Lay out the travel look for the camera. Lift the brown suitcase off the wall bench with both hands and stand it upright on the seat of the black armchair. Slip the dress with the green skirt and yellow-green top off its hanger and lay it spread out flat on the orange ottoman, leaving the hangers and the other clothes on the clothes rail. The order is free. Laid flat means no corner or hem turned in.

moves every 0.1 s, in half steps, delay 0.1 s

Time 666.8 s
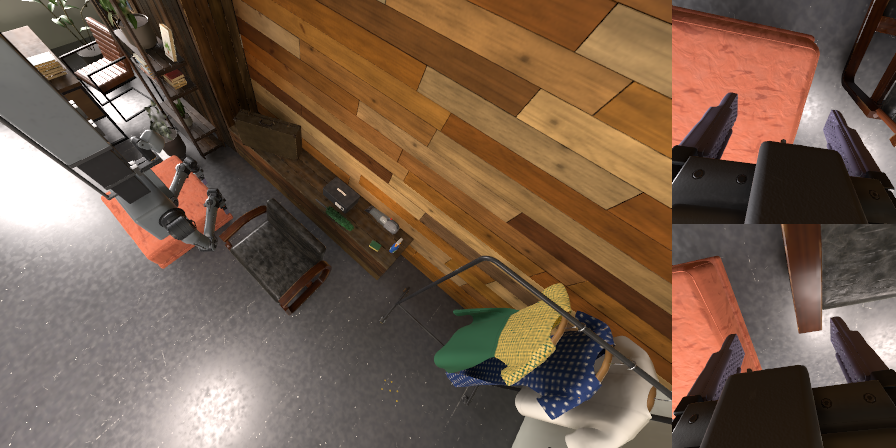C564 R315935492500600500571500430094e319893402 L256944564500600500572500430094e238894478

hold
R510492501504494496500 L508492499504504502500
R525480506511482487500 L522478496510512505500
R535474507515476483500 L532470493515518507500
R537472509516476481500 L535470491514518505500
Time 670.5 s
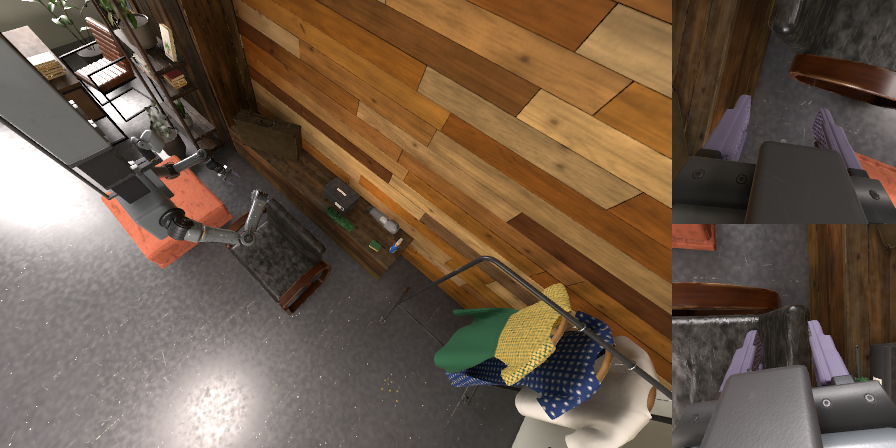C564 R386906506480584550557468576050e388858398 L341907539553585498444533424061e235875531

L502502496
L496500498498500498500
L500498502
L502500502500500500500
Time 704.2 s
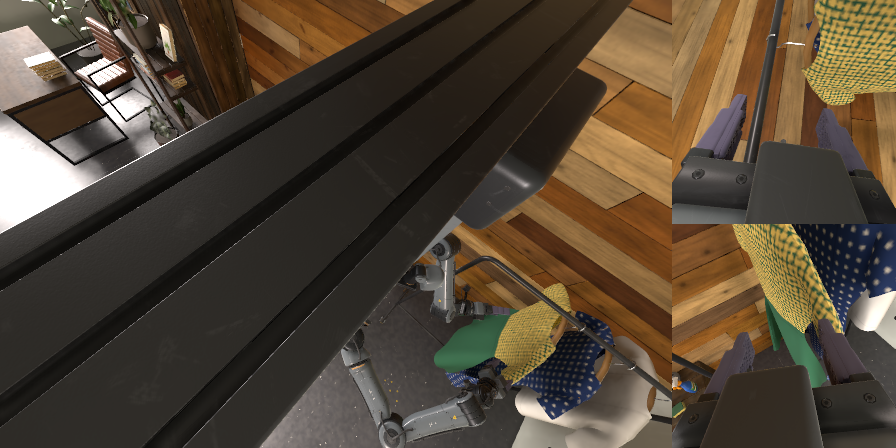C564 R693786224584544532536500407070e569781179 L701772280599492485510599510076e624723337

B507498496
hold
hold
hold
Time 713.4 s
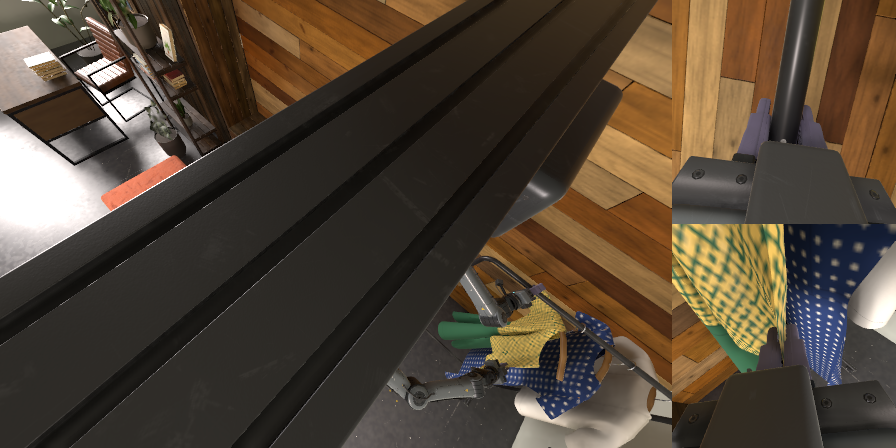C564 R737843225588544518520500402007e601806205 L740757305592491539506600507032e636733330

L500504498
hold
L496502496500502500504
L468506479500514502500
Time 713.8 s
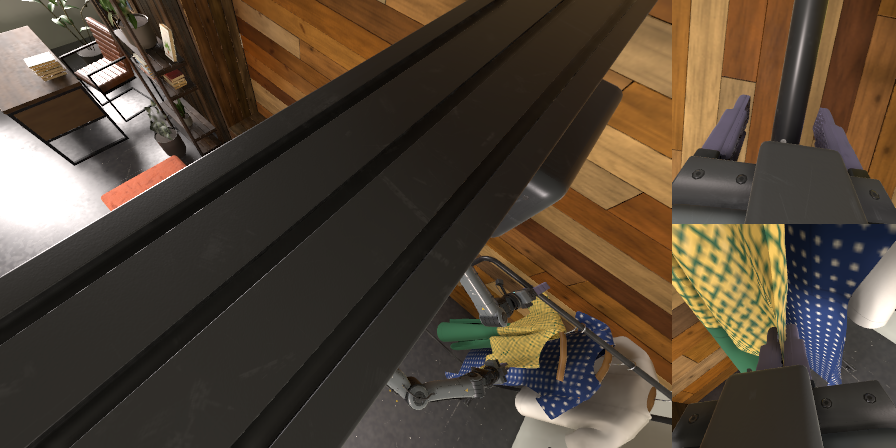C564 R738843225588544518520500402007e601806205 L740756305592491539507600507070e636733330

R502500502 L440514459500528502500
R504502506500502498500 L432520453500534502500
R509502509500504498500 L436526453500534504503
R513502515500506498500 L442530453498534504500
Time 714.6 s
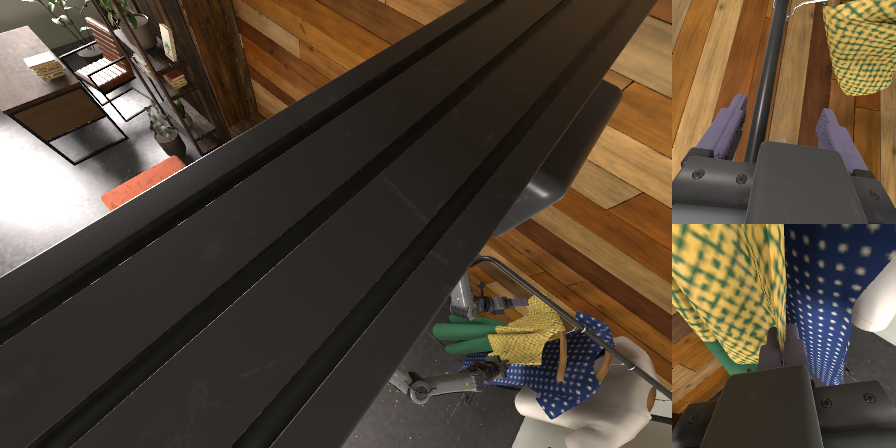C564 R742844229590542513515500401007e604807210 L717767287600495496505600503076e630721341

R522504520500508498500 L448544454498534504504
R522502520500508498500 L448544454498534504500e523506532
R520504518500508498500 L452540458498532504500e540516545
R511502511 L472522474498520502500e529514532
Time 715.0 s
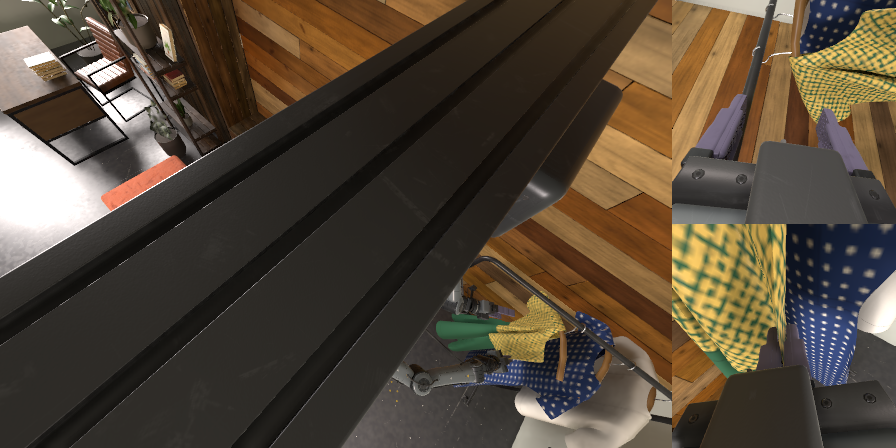C564 R747845234591541508509500400007e609808218 L705776277596499471501600500076e631720346

R502500504 L491506491
hold
hold
hold
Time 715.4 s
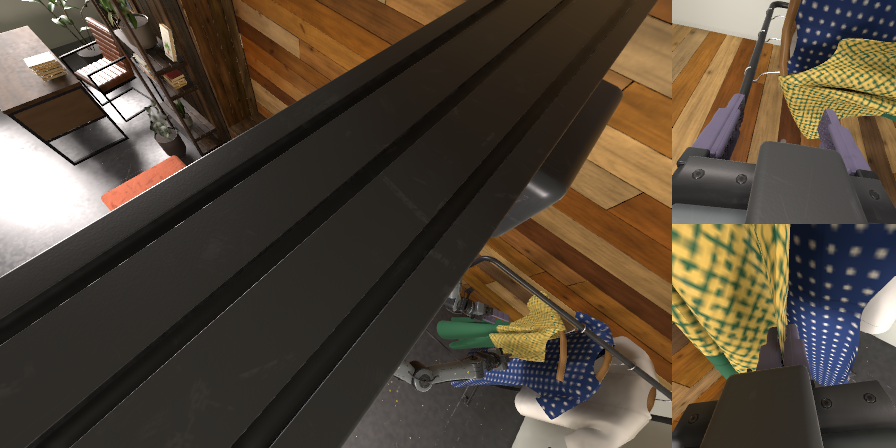C564 R748845235591540506507500400007e610808220 L701779273593499462500600500080e635722350

hold
hold
hold
hold
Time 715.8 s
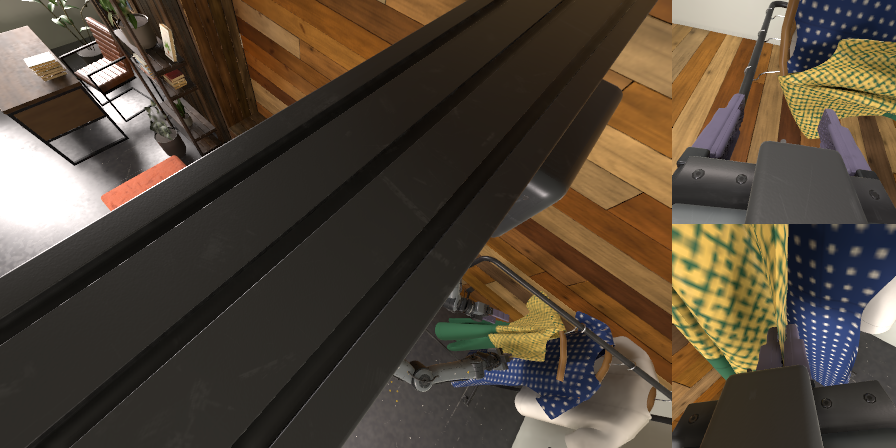C564 R748845235591540506507500400007e610808220 L701779274593500462500600500080e635722350

R500500498 L502502500
hold
hold
hold
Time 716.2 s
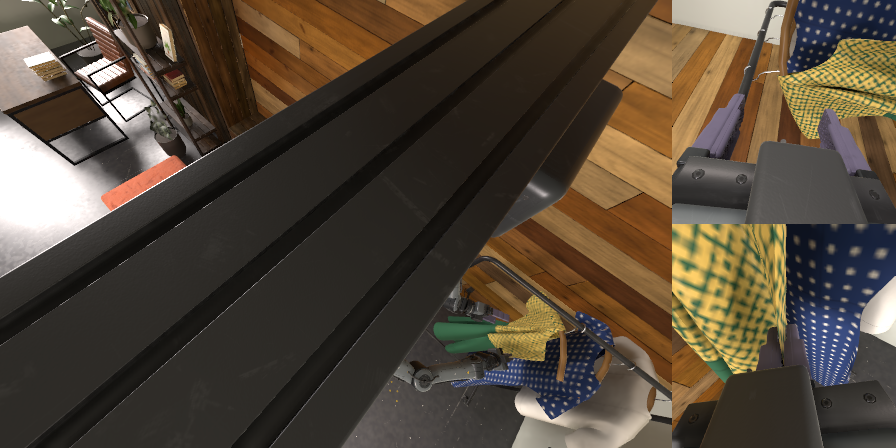C564 R748845235591540506507500400007e610808220 L702779274593500462500600500080e635722350

hold
hold
hold
hold
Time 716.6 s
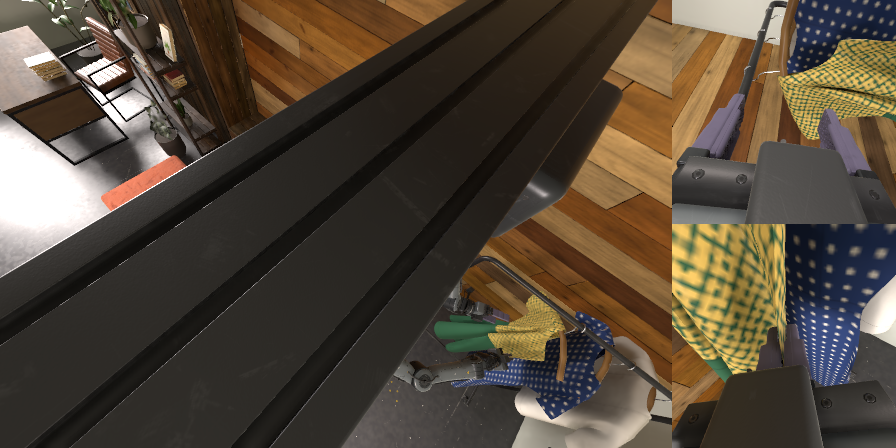C564 R748845235591540506507500400007e610808220 L702779274593500462500600500080e635722350

hold
hold
hold
hold
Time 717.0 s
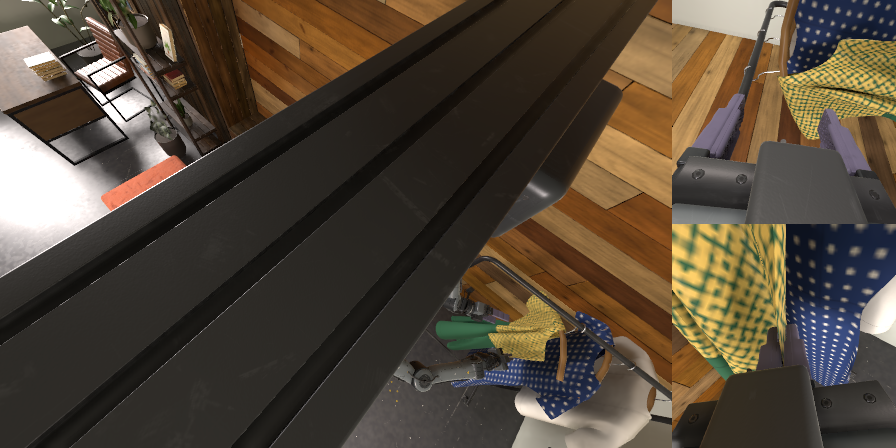C564 R748845235591540506507500400007e610808220 L702779274593500462500600500080e635722350

hold
hold
hold
hold
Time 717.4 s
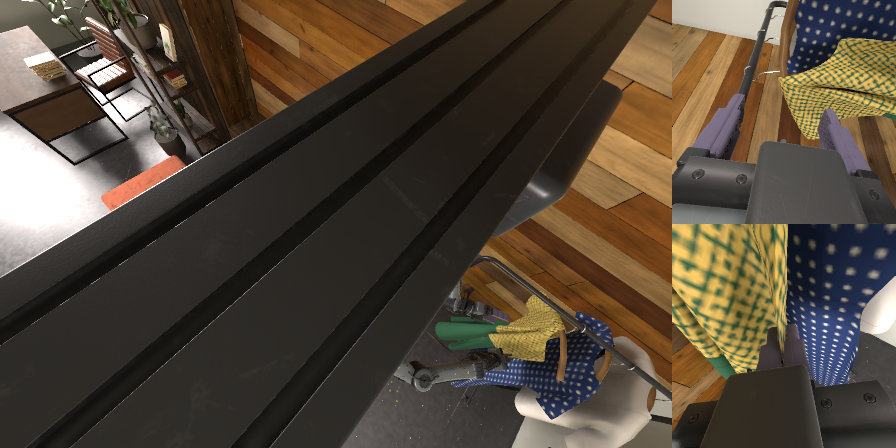C564 R748845235591540506507500400007e610808220 L702779274593500462500600500080e635722350

hold
hold
hold
hold
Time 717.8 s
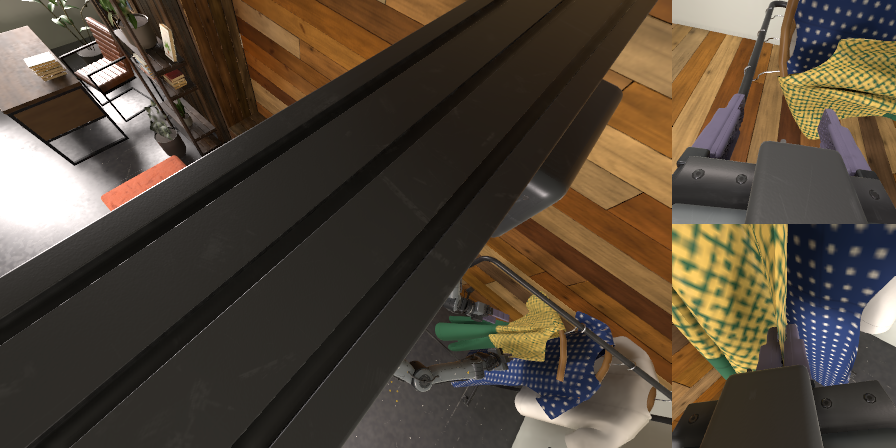C564 R748845235591540506507500400007e610808220 L702779274593500462500600500080e635722350

hold
hold
hold
hold
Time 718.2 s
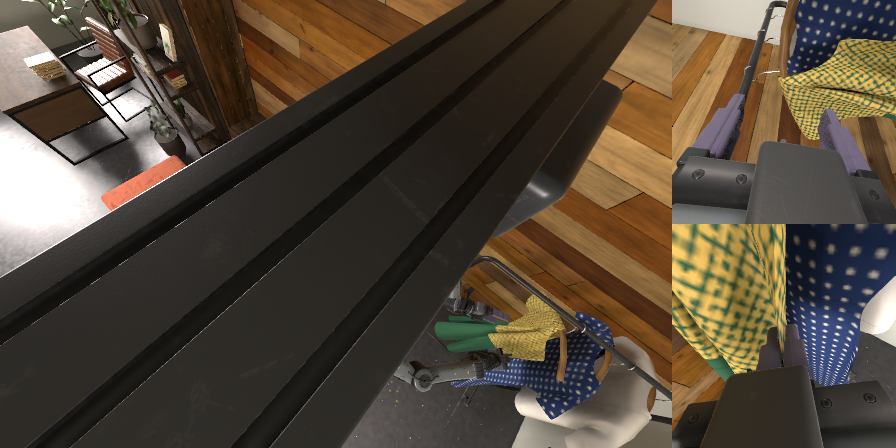C564 R748845235591540506507500400007e610808220 L702779274593500462500600500080e635722350

hold
hold
hold
hold
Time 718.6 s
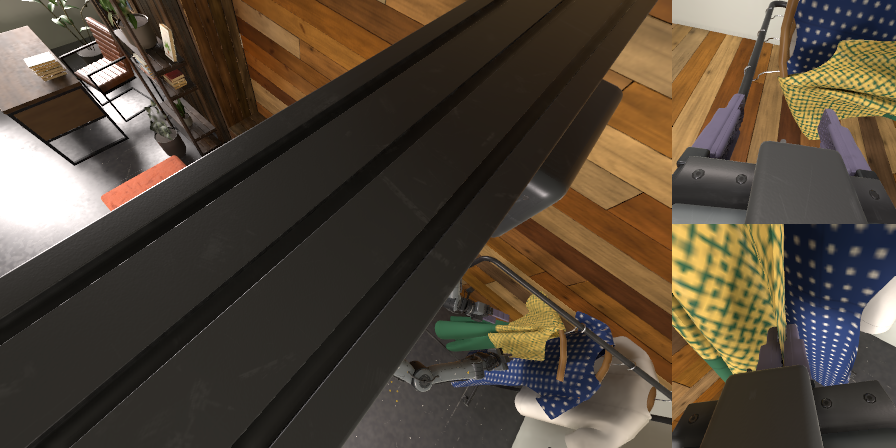C564 R748845235591540506507500400007e610808220 L702779274593500462500600500080e635722350

hold
hold
L506500496500502500497
L534498471500506502500e530520524
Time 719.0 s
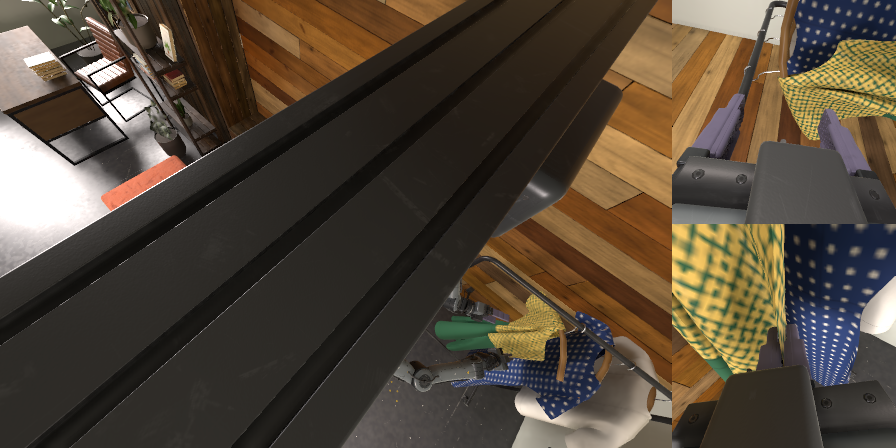C564 R748845235591540506507500400007e610808220 L702779274593500462500600500080e635722350

L564496445500510502500e551538534
L579494433500512500500e548544524
L579494433500514498500e541544513
L577494433502514500496e538548501
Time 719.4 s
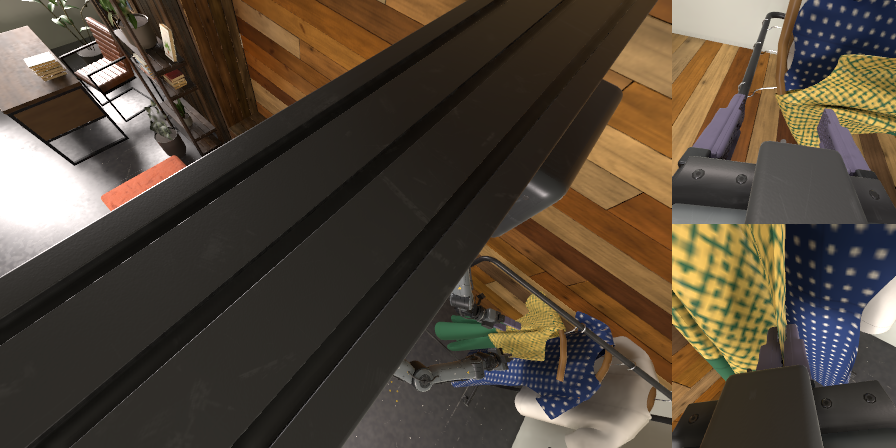C564 R748845235591540506507500400007e610808220 L714779263591500458499600499077e643729354

R500500500 L579492433502514500494e540556493
L579494431500514500500e539564483
L577496433500514500497e536572475
L571496438500512500500e530574469
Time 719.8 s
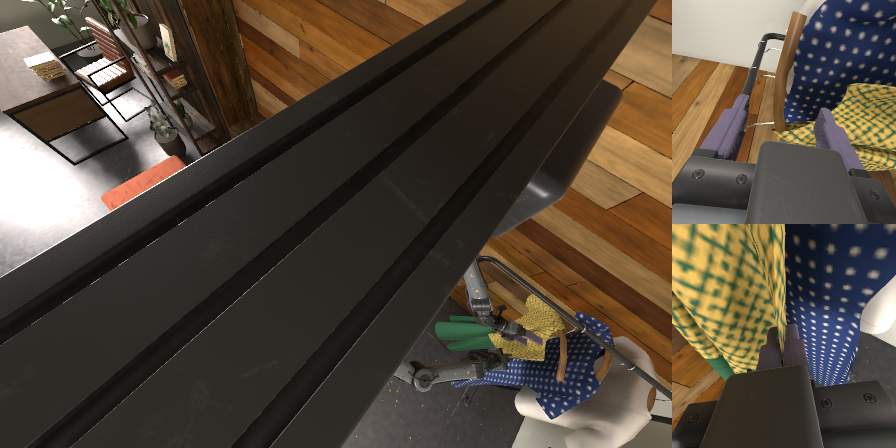C564 R748845235591540506507500400007e610808220 L731777248586501450499600500071e652741352

L568496446500508498495e516564455
L562498451500506498500e506556445
L557500455500504500494e501560444
L551498462
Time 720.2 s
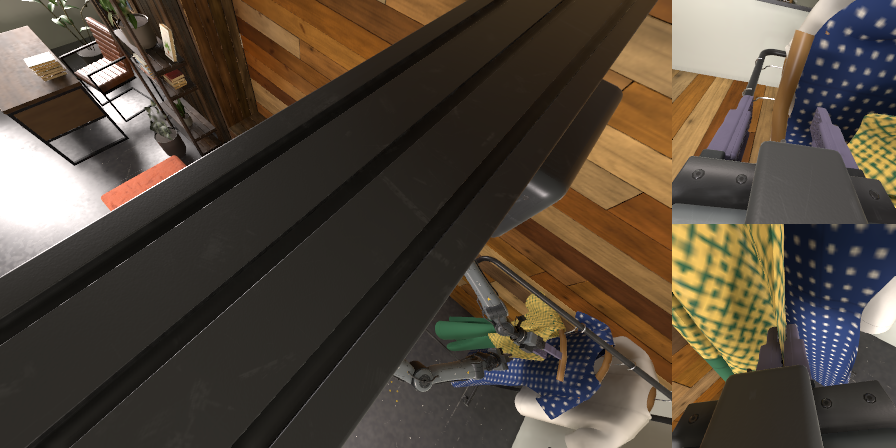C564 R748845235591540506507500400007e610808220 L746777236583500444500600500063e656756342

L541494466500502500493
L528484472
L516472477500500500494
L503458482
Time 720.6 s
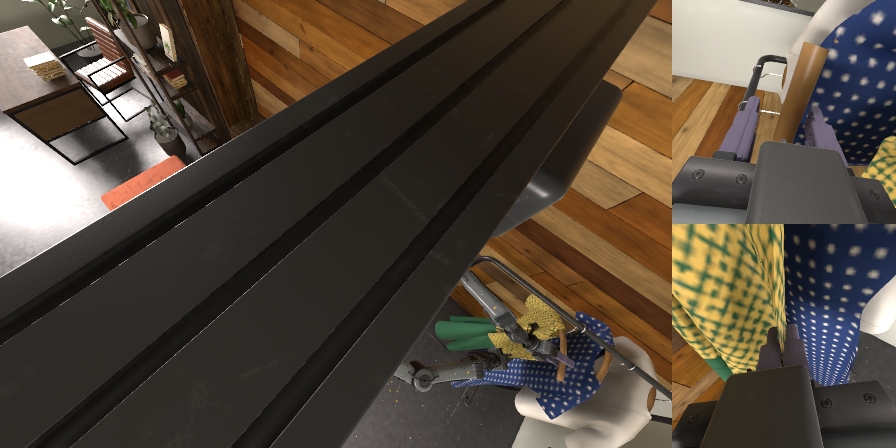C564 R748845235591540506507500400007e610808220 L756775228582500443500600500050e653766329

L493448487
L490438495
L490436499
L492434503
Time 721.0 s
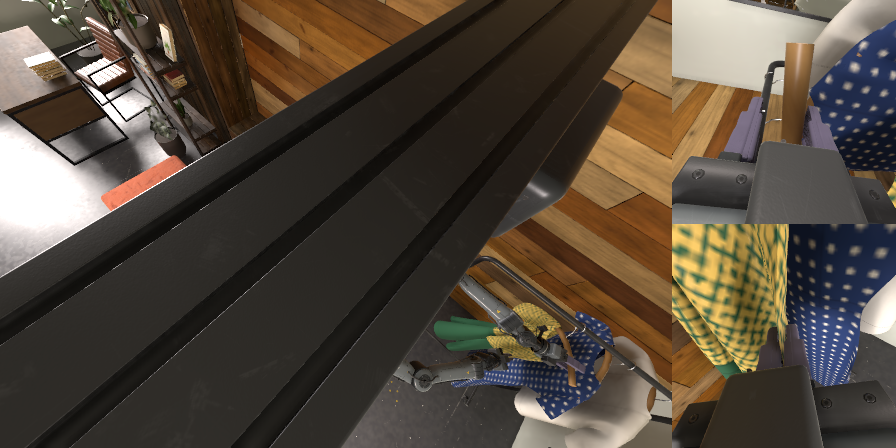C564 R748845235591540506507500400007e610808220 L755764225582500443500600500044e649765324

L492440503
L498460502
L500486500
hold
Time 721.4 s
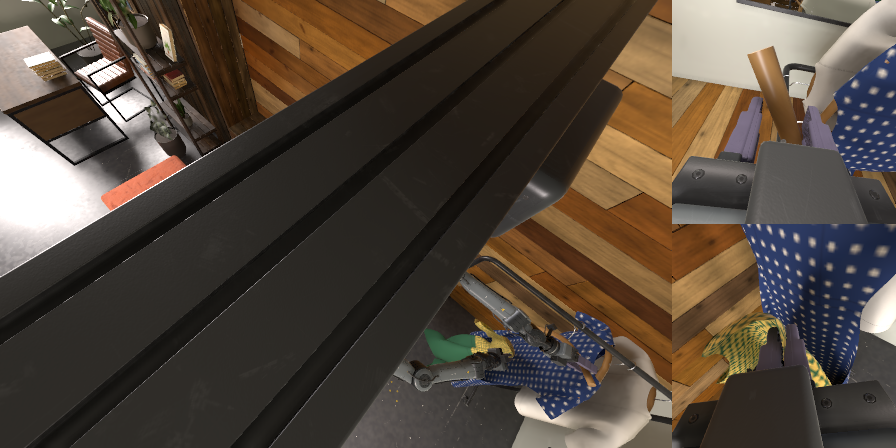C564 R748846235591541506507499400007e610808220 L754752226582500443500600500044e647760323

hold
hold
hold
hold
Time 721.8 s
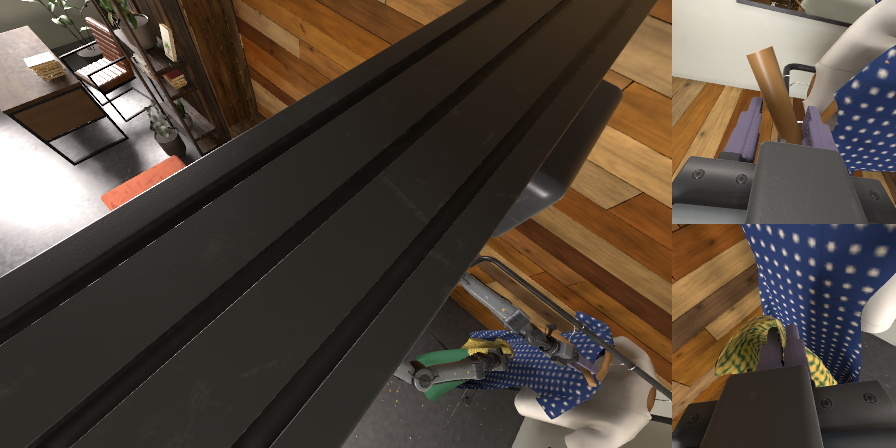C564 R748846235591541506507499400007e610808220 L754752226582500443500600500044e647760323

hold
hold
hold
hold
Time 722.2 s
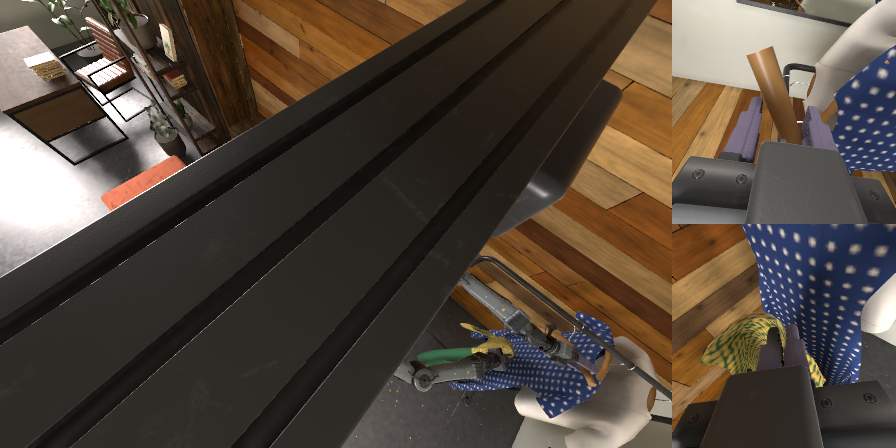C564 R748846235591541506507499400007e610808220 L754752226582500443500600500044e647760323

hold
hold
hold
hold
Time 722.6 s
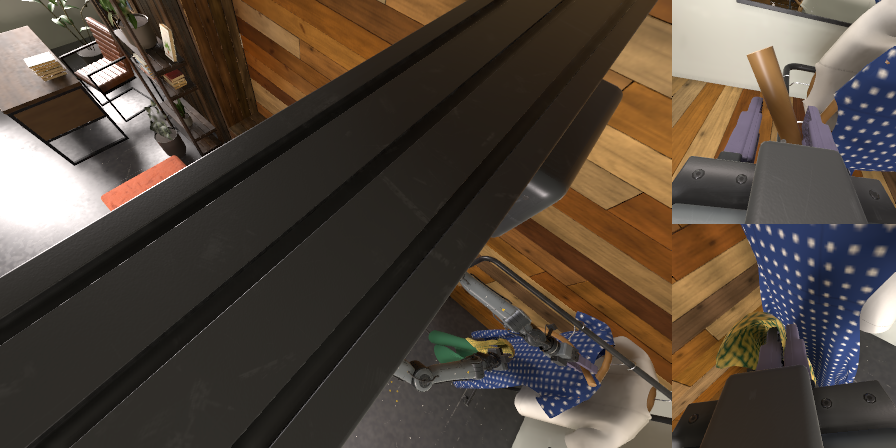C564 R748846235591541506507500400007e610808220 L754752226582500443500600500044e647760323

hold
hold
hold
hold
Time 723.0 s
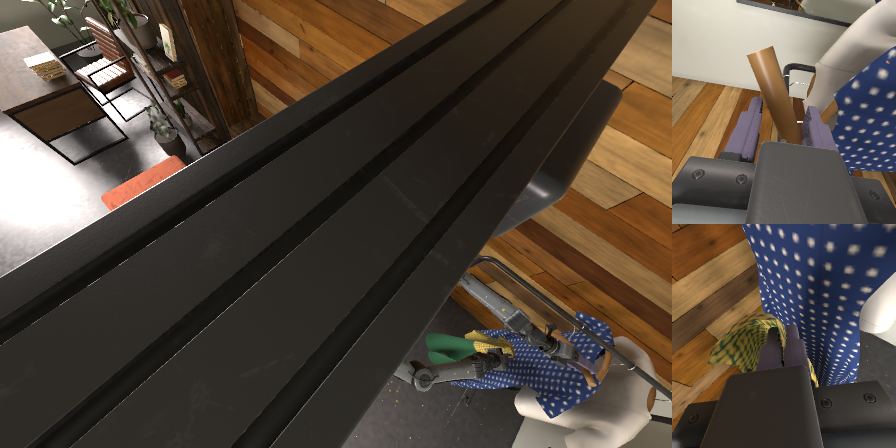C564 R748846235591541506507499400007e610808220 L754752226582500443500600500044e647760323

hold
hold
hold
hold
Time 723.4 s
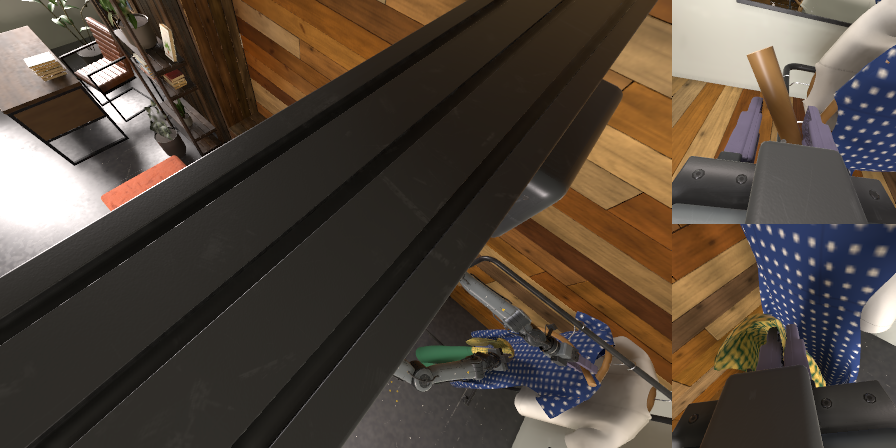C564 R748846235591541506507499400007e610808220 L754752226582500443500600500044e647760323

hold
hold
hold
hold
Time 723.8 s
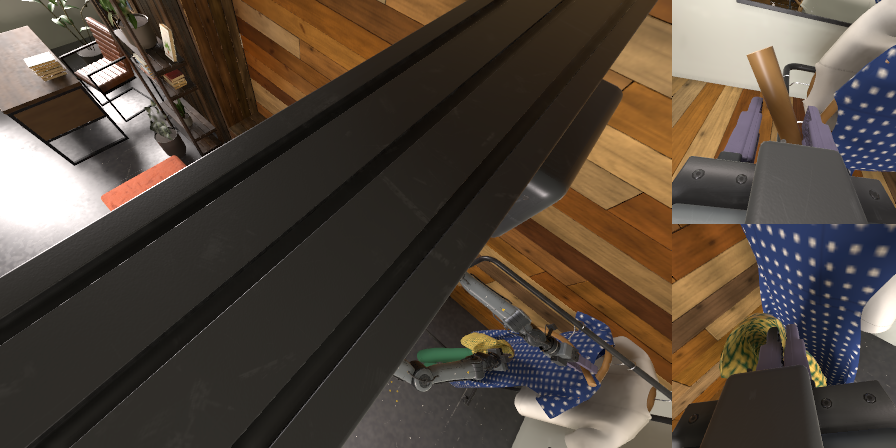C564 R748846235591541506507499400007e610808220 L754752226582500443500600500044e647760323

hold
hold
hold
hold
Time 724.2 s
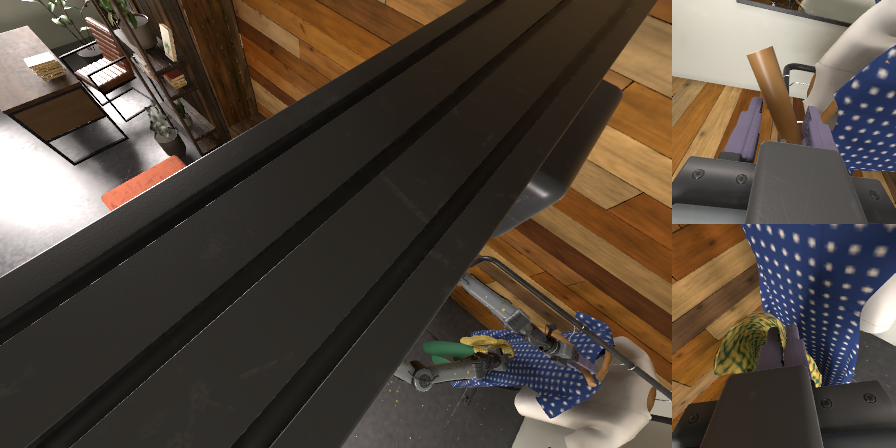C564 R748846235591541506507499400007e610808220 L754752226582500443500600500044e647760323

hold
L495530508
L489562517e531484558
L492572523e529494554
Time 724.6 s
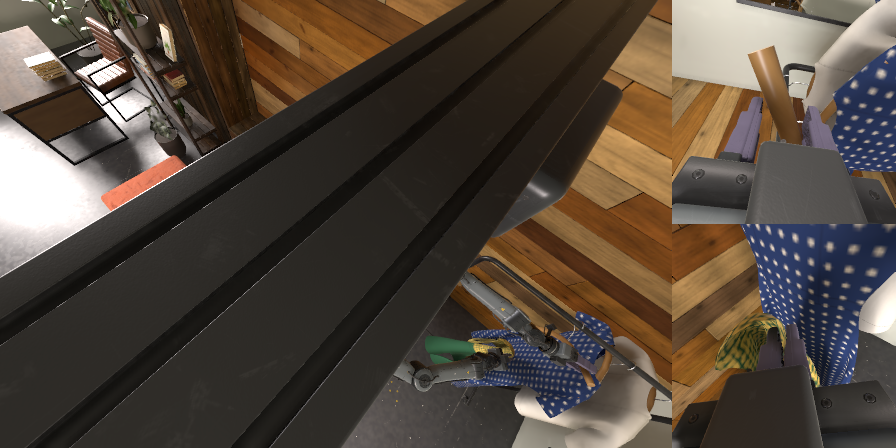C564 R748846235591541506507499400007e610808220 L753755226582500443500600500044e649759326

L496572522500500500504e524506542
L506572524e521516530
L514572525500500500513
L514562525
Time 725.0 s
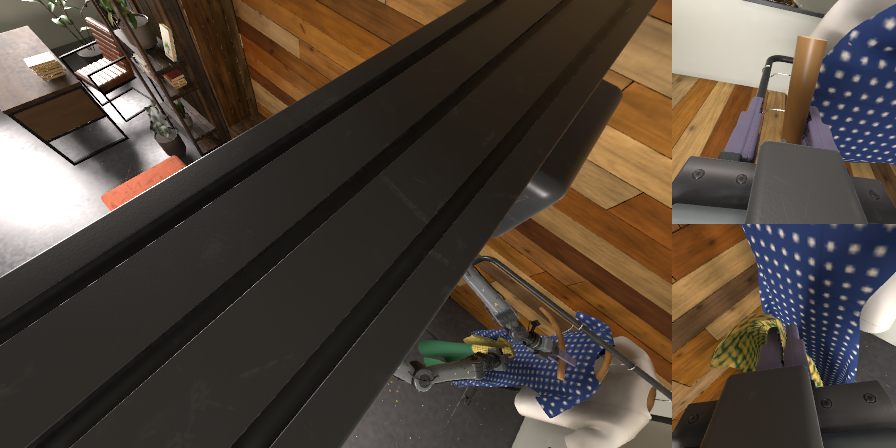C564 R748846235591541506507499400007e610808220 L752771232583500444500600500044e654760336

L510554527500500500520
L495542533
L475528536500500500506e517494559
L453514544
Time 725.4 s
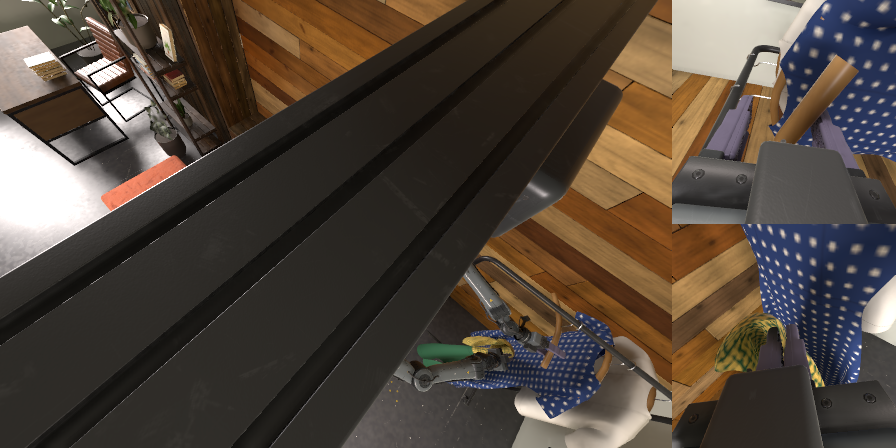C564 R748846235591541506507499400007e610808220 L753783238583500444500600500064e658763342

L441504543
L460498525
L489498507
hold
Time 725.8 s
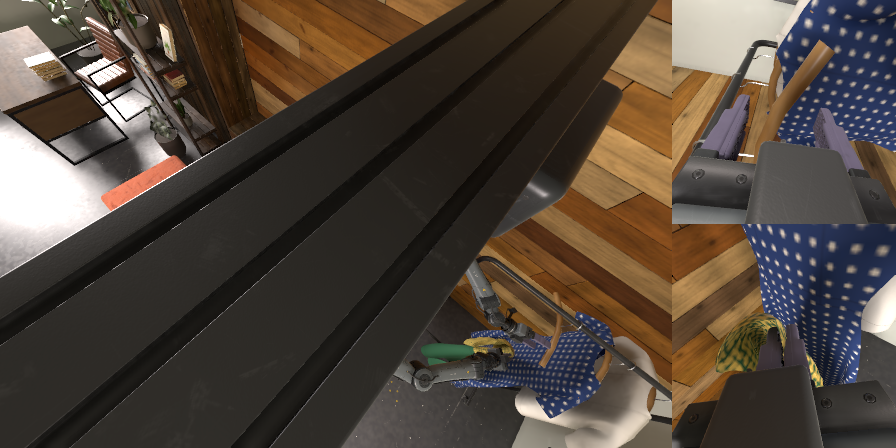C564 R748846235591541506507500400007e610808220 L743785247583500444500600500070e660759356

hold
L500500500
hold
R487494493 L474502506500502498500
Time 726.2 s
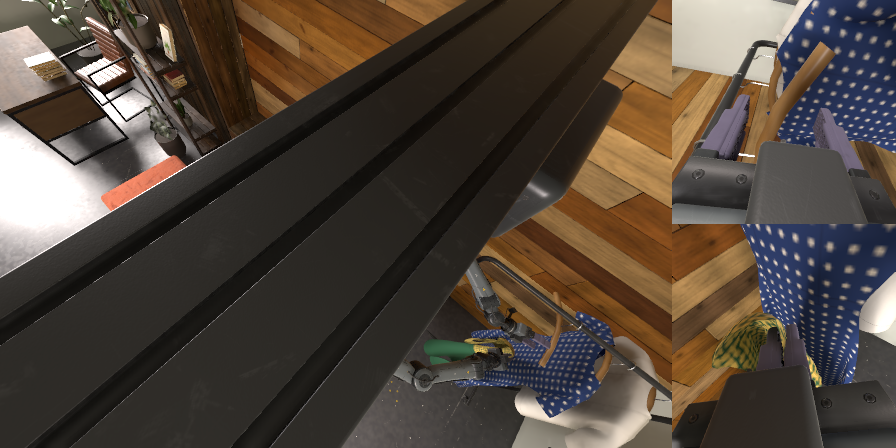C564 R748846235591541506507499400007e610808220 L743785247583500444500600500070e660759356

R466486481 L435504515500502498503e497478536
R454484472 L409508521500502500500e496472545
R452482472 L403508522500504500505e494474547
R454476474e459498441 L408508524498504502500e495482543
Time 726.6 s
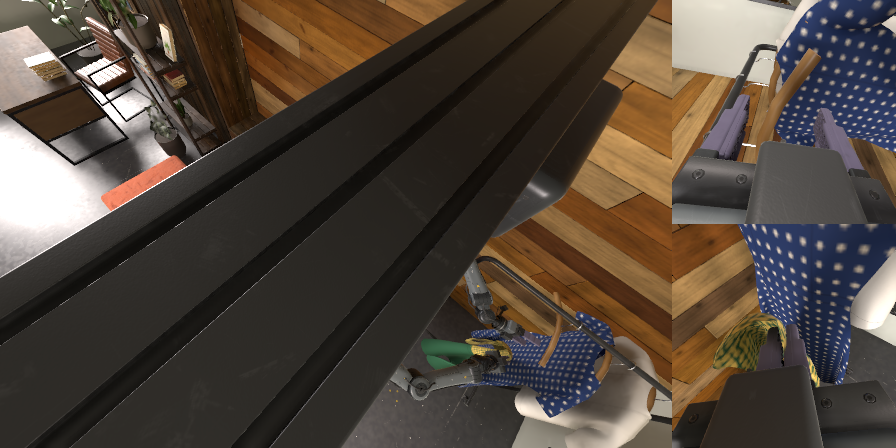C564 R741844232591541506507499400007e604809211 L731786250582500443500600500070e660755362

R456470476502502498500e459494445 L413512521497504506500e497492538
R458462477502502496500e462492451 L423514518491506511500e501502536
R458458479500502496500 L431520518487506517500e503512536
R460450483500502496500 L439524517486506523500e505518536
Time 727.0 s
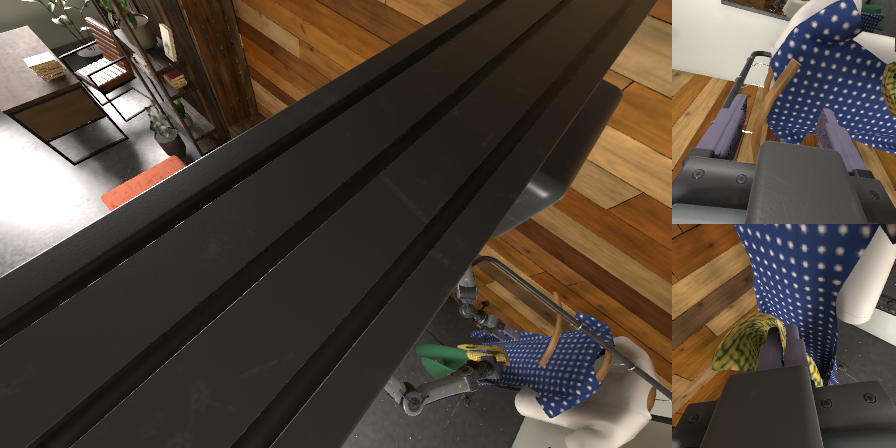C564 R731838226591540505506500400007e595809199 L712789255580502440496600497075e659753371

R463444485502502496500 L447528516484506525500
R463442485502504494500 L451528516480506528500
R463442485 L451528516480508528500
R463442485500502496500 L449528516480508528500
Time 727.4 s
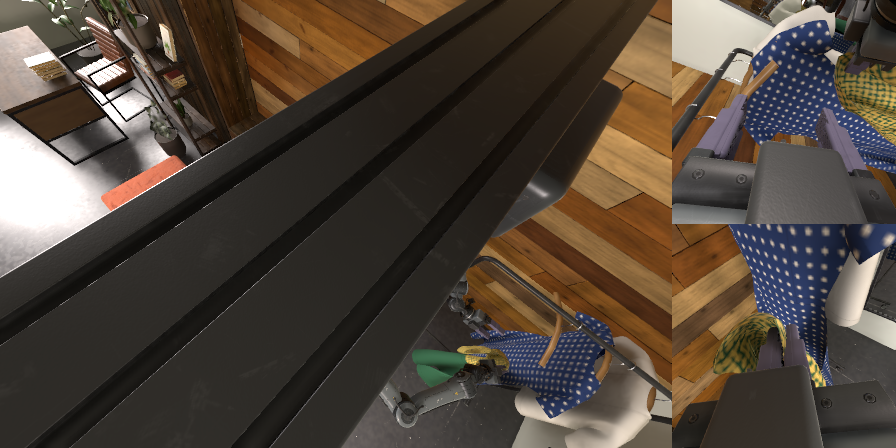C564 R722826223593538503503500400007e587806190 L699795259576509436476596485075e661759379

R463438485502504494500 L449528516480508528500e501524532
R463440485502504494500 L451528516482508528500e498518530
R463442485500504494500 L451526516482508528500
R463438485e470478476 L453526514482506528500
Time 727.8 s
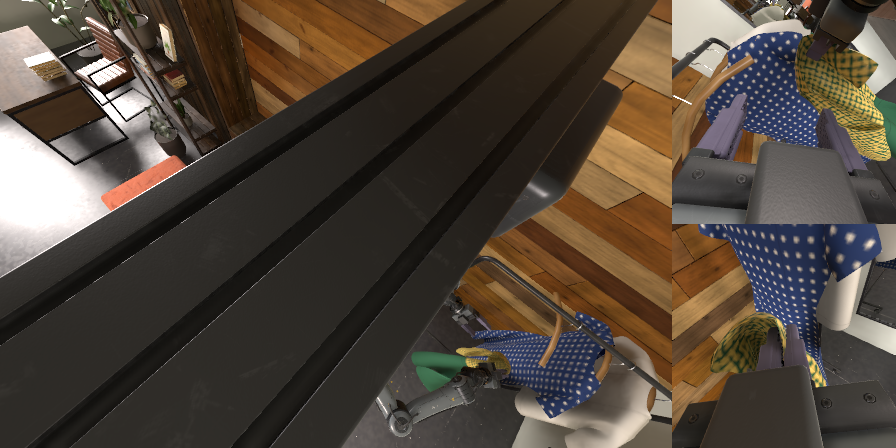C564 R713814220594535501501500400007e580803185 L688801263569515429455585473075e661764387

R459436487502502496500e472470478 L455526514482506526500
R457428489502504494500 L461526513482506526500
R455424492502504494500 L467526511484506523500
R455416494500504494500 L473526508486506521500
